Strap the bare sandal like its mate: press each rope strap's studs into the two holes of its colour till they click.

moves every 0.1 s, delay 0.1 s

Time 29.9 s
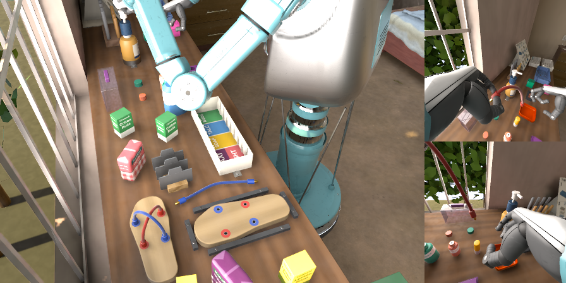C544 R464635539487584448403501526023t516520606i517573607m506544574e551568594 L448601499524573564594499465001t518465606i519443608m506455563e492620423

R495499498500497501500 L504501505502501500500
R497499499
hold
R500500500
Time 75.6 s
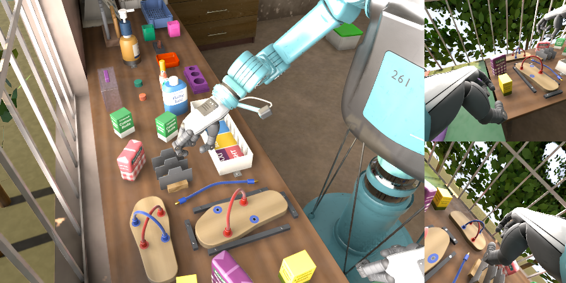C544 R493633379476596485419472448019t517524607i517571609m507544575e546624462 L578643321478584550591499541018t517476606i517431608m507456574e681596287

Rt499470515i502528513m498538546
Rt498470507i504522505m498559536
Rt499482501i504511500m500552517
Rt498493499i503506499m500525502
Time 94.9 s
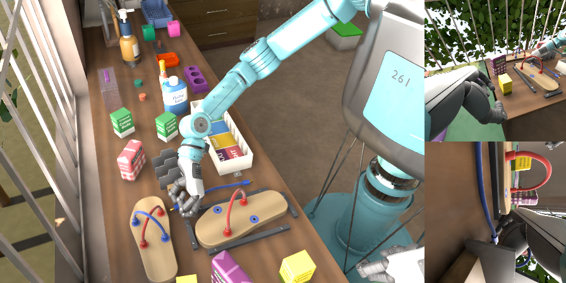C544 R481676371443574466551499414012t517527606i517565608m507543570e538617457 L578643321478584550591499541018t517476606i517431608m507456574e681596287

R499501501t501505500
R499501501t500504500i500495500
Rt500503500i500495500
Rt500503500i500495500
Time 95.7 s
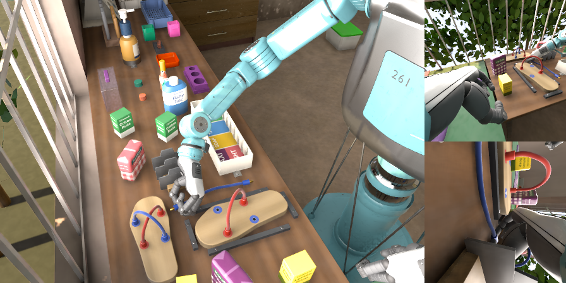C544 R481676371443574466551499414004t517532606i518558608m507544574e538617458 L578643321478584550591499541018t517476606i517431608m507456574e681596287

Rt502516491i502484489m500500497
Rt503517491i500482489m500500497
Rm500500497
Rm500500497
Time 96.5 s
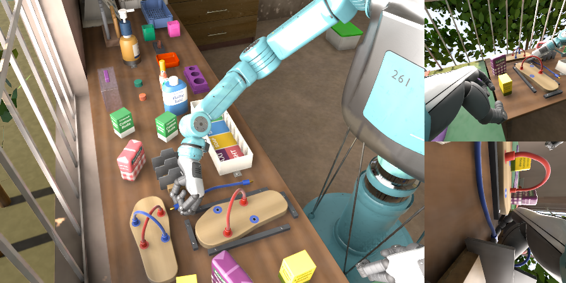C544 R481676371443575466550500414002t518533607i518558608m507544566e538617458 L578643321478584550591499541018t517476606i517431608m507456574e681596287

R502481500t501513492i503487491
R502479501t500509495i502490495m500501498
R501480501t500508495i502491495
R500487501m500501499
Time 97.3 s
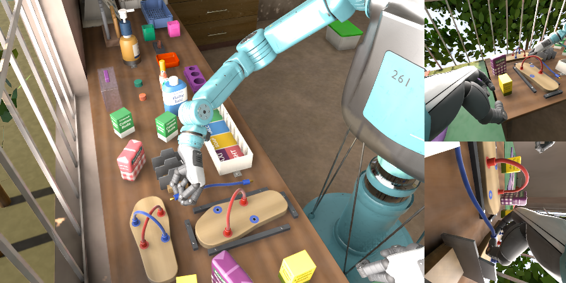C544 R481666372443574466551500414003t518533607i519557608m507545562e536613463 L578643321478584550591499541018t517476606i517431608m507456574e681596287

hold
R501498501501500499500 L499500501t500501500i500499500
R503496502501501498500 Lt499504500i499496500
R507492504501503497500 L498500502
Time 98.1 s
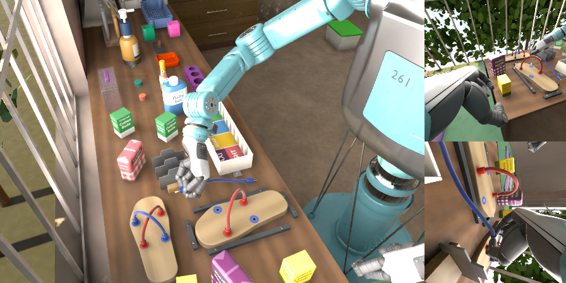C544 R485661375445579472544499410003t518533607i519557608m507545562e535611469 L577643323478584550591499541023t516480606i516427608m507456574e680598287

R522472515503511490500 L494502507
R523470515503512490500t501511494i503488493 L492502507
R524470515503512489500t501513492i503486491 L491502508
R522470514503512489500t501515492i502485490 L491502509
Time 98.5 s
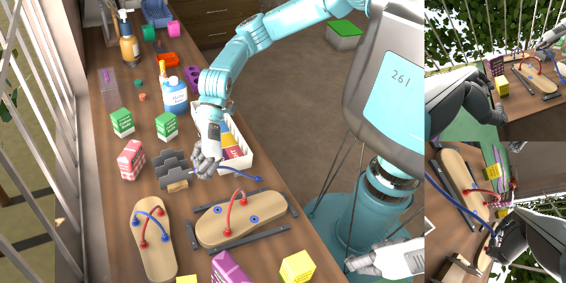C544 R495650381452586483530498404003t518533607i520557608m507545562e535607477 L574644325478584550591499541023t516480606i516427608m507456574e677601288

R520471513503512488500t502516492i498484489 L490502510
R517473511502512488500t503517491i502482488 L489502510
R514474509501513488500i504483488 L488503511
R511476506500513488500t503513493i503486490 L487503512
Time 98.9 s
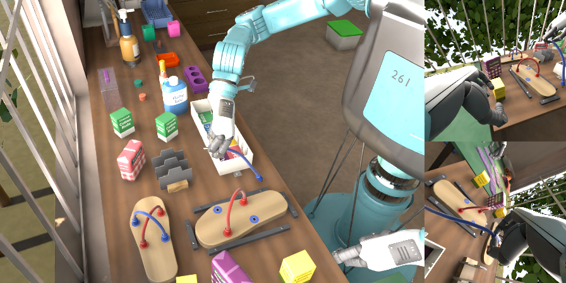C544 R504638387465594494512498401001t517534606i519556608m507545562e535603482 L570645329478584550591499541023t516480606i516427608m507456574e672606290

R508477503500513488500t502509496i502490493m500501499 L486503513
R505478501499513488500t502506497i502492495 L485503514
R503479499499513487500 L484504514
R501481498498513487500m500499501 L484503515
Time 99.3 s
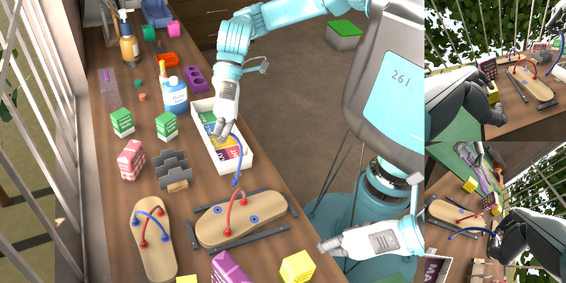C544 R509628389482598499492498400002t518534606i519557608m507546562e533600481 L564646335478584550591499541023t516480606i516427608m507456574e665611293

R501482497498514488500 L484503515
R503485495498514488500e494496493 L484503515
R504487493497513488500 L485504515
R505492492496513488500 L485505515
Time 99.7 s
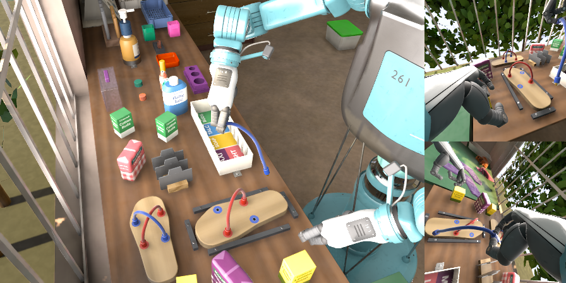C544 R510620388500600498471498404002t518534606i519557608m507545562e530599478 L557648341478584550591499541023t516480606i516427608m507456574e657617297

R506496491496513489500 L486505515
R507505491496512490500 L486506514
R506512491496511491500 L487506514e485505510
R506518493496509492500 L488506513e486505510
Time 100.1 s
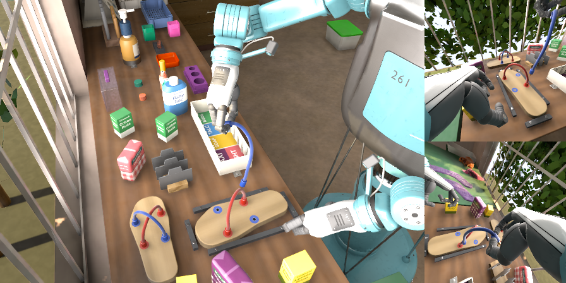C544 R513619384515598491453499411002t518534606i519557608m507545562e530601475 L551650347478584550591499541023t516480606i516427608m507456574e650621302

R505521494496508494500 L488506513e488505510
R503523496497506496500 L489506512e489506511
R502522498498504498500 L490505512e490505510
R501521499 L492506510e492505509
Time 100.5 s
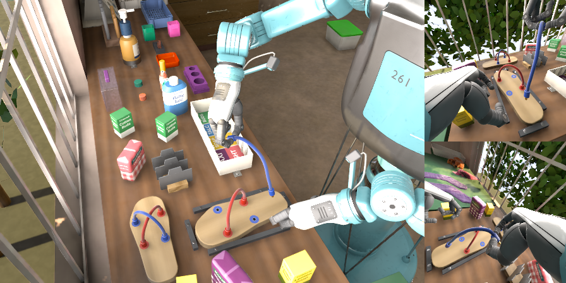C544 R516627381523596484443500418002t518534606i519557608m507545562e534606476 L546652353478584550591499541023t516480606i516427608m507456574e644623306

R500517500 L493505509e493504508
R500512500500500499500 L493505509e493503508
R500509500 L494505508e494503507
R501506499500500500500 L495505507e495503506
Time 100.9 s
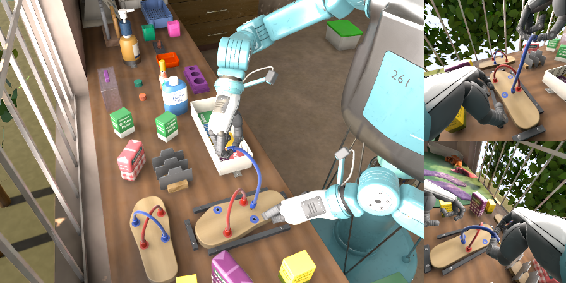C544 R516634381524595483442500419002t518534606i519557608m507545562e536608477 L542655357478584550591499541023t516480606i516427608m507456574e641624310

R501505499 L496505506e497503505
R501504499 L497504505e497502505
R501504500 L498504504e498502504
R501503500 L498504503e499501503
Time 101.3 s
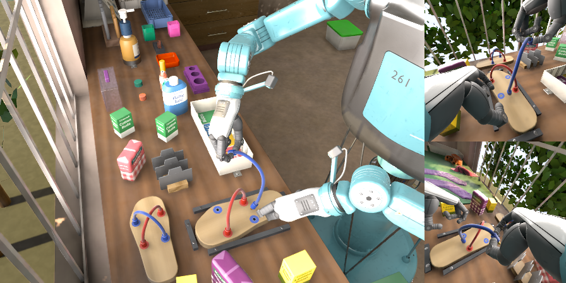C544 R516637381524595483442500419002t518534606i519557608m507545562e537609477 L540657360478584550591499541023t516480606i516427608m507456574e639625312

R501503499 L499503503e499501503
L499502502e500501502
Le500501501
R500500500
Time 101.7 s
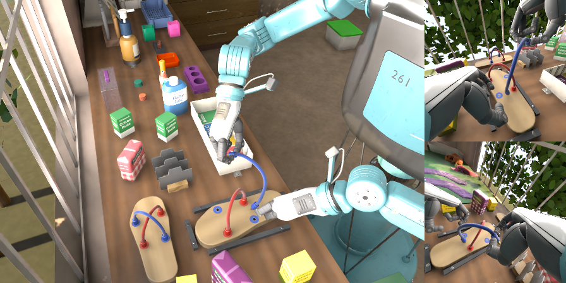C544 R517638380524595483442500419002t518534606i519557608m507545562e537610477 L540658361478584550591499541023t516480606i516427608m507456574e638626314

L500500500
hold
hold
hold
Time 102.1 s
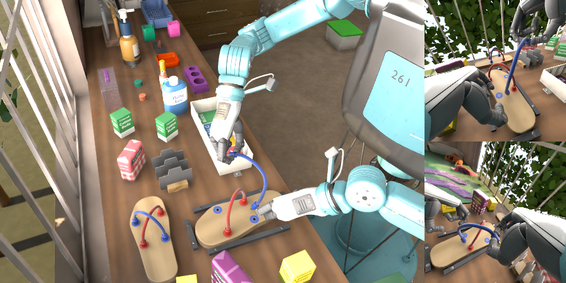C544 R517638380524595483442500419002t518534606i519557608m507545562e537610477 L540658361478584550591499541023t516480606i516427608m507456574e638626314

hold
hold
hold
hold
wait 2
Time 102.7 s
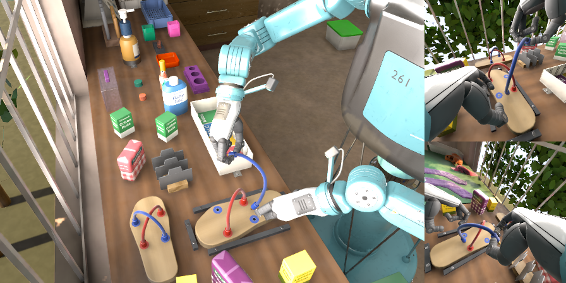C544 R517638380524595483442500419002t518534606i519557608m507545562e537610477 L540658361478584550591499541023t516480606i516427608m507456574e638626314

hold
hold
hold
hold
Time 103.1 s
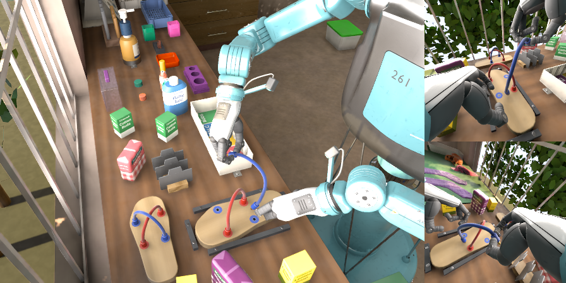C544 R517638380524595483442500419002t518534606i519557608m507545562e537610477 L540658361478584550591499541023t516480606i516427608m507456574e638626314

hold
hold
hold
hold
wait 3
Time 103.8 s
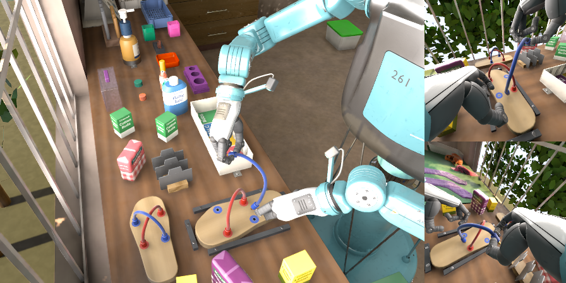C544 R517638380524595483442500419002t518534606i519557608m507545562e537610477 L540658361478584550591499541023t516480606i516427608m507456574e638626314

hold
hold
Rt502506497i501491494
hold
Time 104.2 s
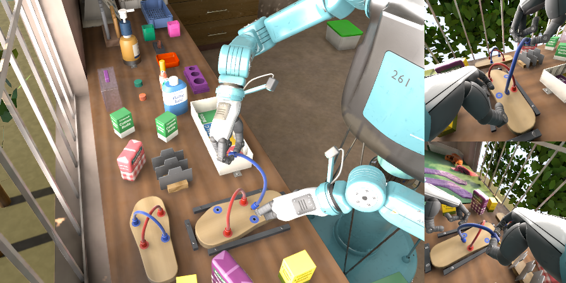C544 R517638380524595483442500419002t518534606i519557608m507545562e537610477 L540658361478584550591499541023t516480606i516427608m507456574e638626314

hold
hold
hold
hold
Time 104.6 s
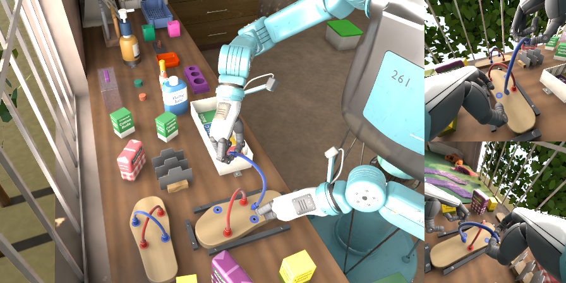C544 R517638380524595483442500419002t519533606i519557607m507545562e537610477 L540658361478584550591499541023t516480606i516427608m507456574e638626314

hold
hold
hold
hold
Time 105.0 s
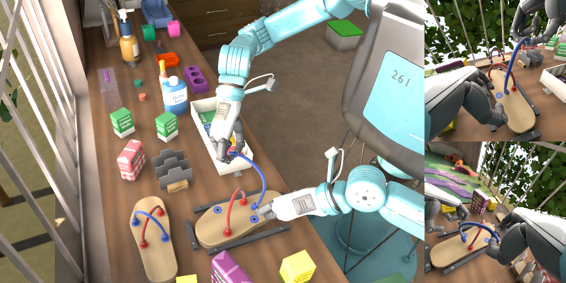C544 R517638380524595483442500419002t520533606i519557607m507545562e537610477 L540658361478584550591499541023t516480606i516427608m507456574e638626314

hold
hold
hold
L500501501500498502500t501498500i501503500
L499502501501496503500t501495500i501505500
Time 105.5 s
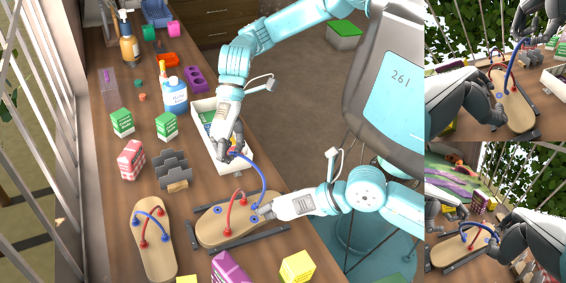C544 R517638380524595483442500419002t520533606i519556607m507545562e537610477 L540658361478584550591500541023t516480606i516427608m507456574e638626314

L499504502504494505500t501495500
Rt499507497i501492496 L497506502506491508500
L497508502507488510500t500499499i500503499
L496509503508487511500t500501500i500501500
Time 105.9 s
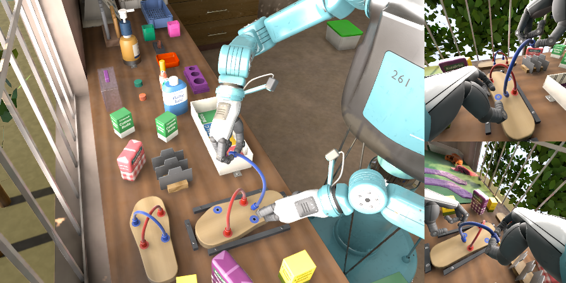C544 R517638380524595483442500419002t519533607i519556607m507545562e537610477 L538660362465578552586505551016t517475606i517432608m507456574e642630318

L496510503508487512500t500501500i500502500
L496509503507486512500t500496499i501504498m500500498
L496509504507486511500t500498500i500499500m500500501
L496509504508487511500
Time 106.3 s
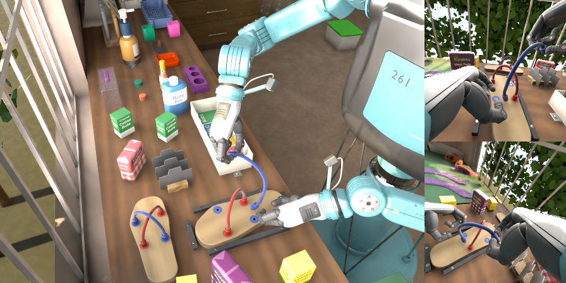C544 R517638380524595483442500419002t518533607i519557607m507545562e537610477 L536663363442564551573512568013t517474606i518435607m507456573e651638333

L496509503507488511500e510506550
L497508502506489509500e506502546
L498505502504492506500e503500535
L499503502503495504500e501499523
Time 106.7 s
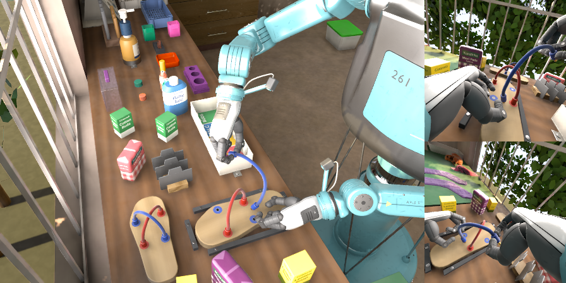C544 R517638380524595483442500419002t518533607i519557607m507545562e537610477 L534666364426550546559513580014t517474606i517432608m507456575e655640353

L500502501501497502500
hold
hold
hold
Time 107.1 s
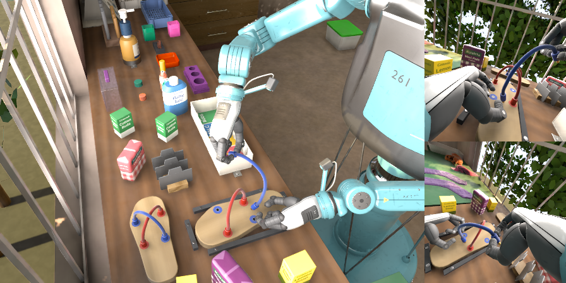C544 R517638380524595483442500419002t518533607i519557607m507545562e537610477 L533667364423547544555514582014t517474606i517432608m507456575e655640360

hold
L494501503502501500500e494500494
L489502506503501500500e488500491
L489503506503501500500e488499493
L492502505502501500500e490499496
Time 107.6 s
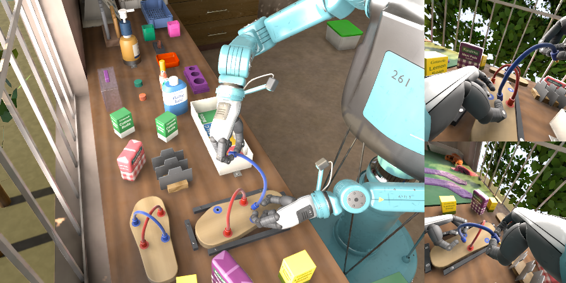C544 R517638380524595483442500419002t518533607i519557607m507545562e537610477 L530667366424546546556512582014t517474606i517432608m507456575e653640358

Rt501508496 L495500503e494500498
hold
hold
hold
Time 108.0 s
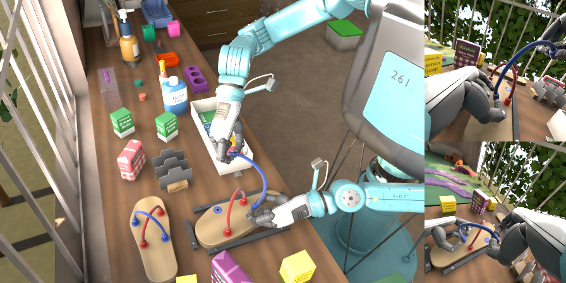C544 R517638380524595483442500419002t518533607i519557607m507545562e537610477 L529668367424545547557510582014t517474606i517432608m507456575e650640357

hold
hold
hold
hold
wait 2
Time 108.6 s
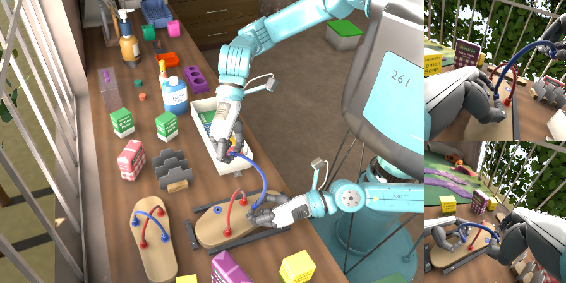C544 R517638380524595483442500419002t518533607i519557607m507545562e537610477 L529668367424545547557511582014t517474606i517432608m507456575e650640357

hold
hold
hold
hold
hold
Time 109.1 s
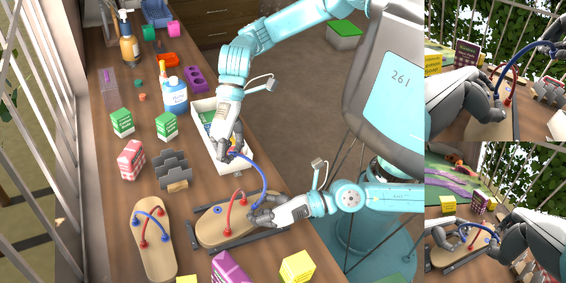C544 R517638380524595483442500419002t518533607i519557607m507545562e537610477 L529668367424545547557511582014t517474606i517432608m507456575e650640357

L500500500501500500500
hold
hold
hold
hold
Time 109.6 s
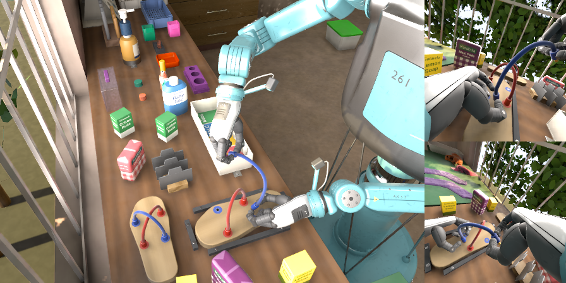C544 R517638380524595483442500419002t518533607i519557607m507545562e537610477 L529668367424545547557510582014t517474606i517432608m507456575e650640357

hold
hold
hold
hold
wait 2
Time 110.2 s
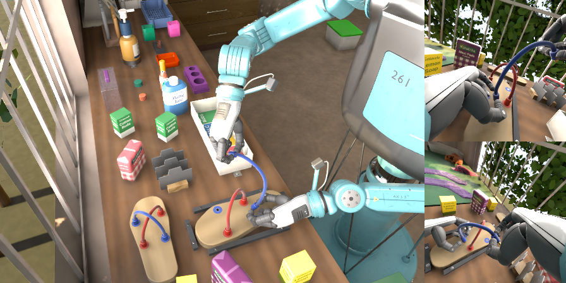C544 R517638380524595483442500419002t518533607i519557607m507545562e537610477 L529668367424545547557510582014t517474606i517432608m507456575e650640357

hold
Rt501508495i502493497
hold
hold
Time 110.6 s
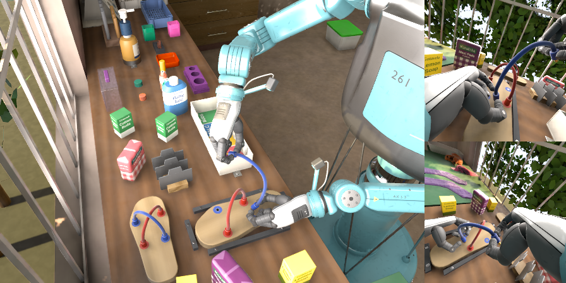C544 R517638380524595483442500419002t518533607i519557607m507545562e537610477 L529668367424545547557510582014t517474606i517432608m507456575e650640357

hold
hold
hold
hold
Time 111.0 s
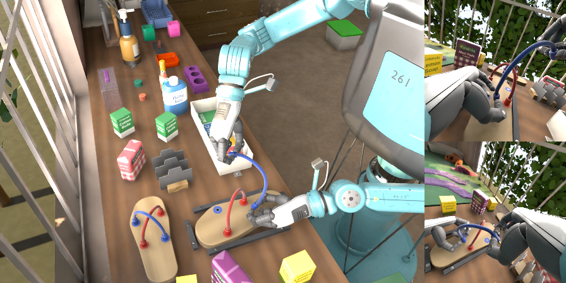C544 R517638380524595483442500419002t518534606i520557608m507545562e537610477 L529668367424545547557510582014t517474606i517432608m507456575e650640357

Ri500491495
hold
hold
hold
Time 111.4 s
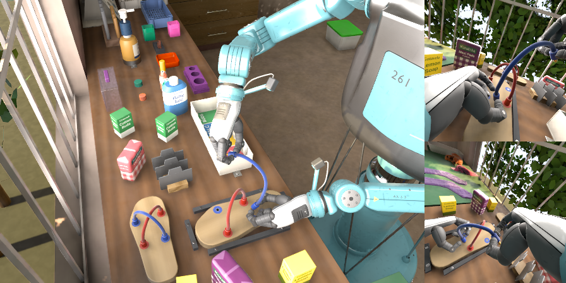C544 R517638380524595483442500419002t518534606i519557608m507545562e537610477 L529668367424545547557510582014t517474606i517432608m507456575e650640357

hold
hold
hold
hold
